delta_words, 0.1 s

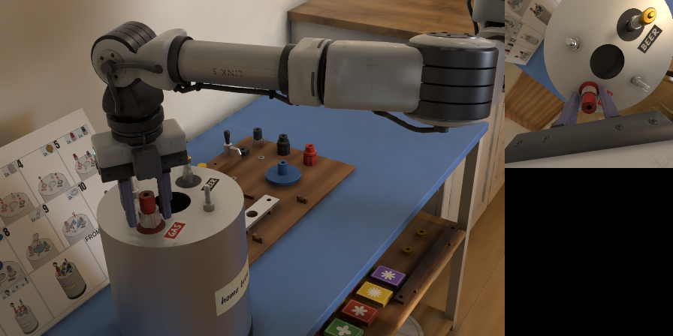R -163 493 732, -2 100 0, 93 2 38, 36. Base. Camera 776, -2 51 86, 100 5 0

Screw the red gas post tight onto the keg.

R right 0 tipaway 0 B500500500
